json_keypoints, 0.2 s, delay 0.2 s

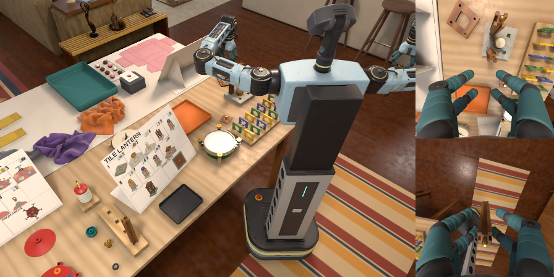R 377 -538 304, 0 0 -100, -52 -85 0, 36, tips 19 -26 131, 19 26 131, -19 16 130, -19 -15 130. L 506 349 269, 1 0 -100, -60 -80 -1, 36, tips 19 26 131, 19 -26 131, -19 -20 129, -19 19 129. Base. Camera -936 457 1157, 69 0 -72, -1 -100 -1
{"right": {"points": [376.5, -538.0, 423.7, 391.2, -514.5, 303.7, 362.0, -562.5, 303.8], "thumb": [18.6, -26.1, 131.2], "index": [18.6, 26.3, 131.3], "middle": [-18.6, 15.9, 130.0], "ring": [-18.6, -15.1, 129.9]}, "left": {"points": [504.4, 349.3, 389.4, 488.8, 327.3, 269.2, 522.3, 371.6, 269.6], "thumb": [18.6, 26.2, 131.2], "index": [18.6, -25.6, 131.0], "middle": [-18.6, -20.1, 129.3], "ring": [-18.6, 19.2, 129.1]}, "base": [0.0, 0.0, 0.000]}

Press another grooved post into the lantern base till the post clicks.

{"right": {"points": [376.0, -537.7, 424.0, 390.9, -514.2, 304.0, 361.6, -562.4, 304.1], "thumb": [18.6, -26.4, 131.0], "index": [18.6, 26.5, 130.8], "middle": [-18.6, -0.5, 123.1], "ring": [-18.6, 1.0, 123.0]}, "left": {"points": [445.8, 438.4, 416.3, 436.6, 412.1, 296.4, 454.8, 464.3, 296.2], "thumb": [18.6, 26.0, 131.2], "index": [18.6, -25.4, 131.0], "middle": [-18.6, -25.6, 131.0], "ring": [-18.6, 25.1, 130.3]}, "base": [-0.2, -0.1, 0.000]}
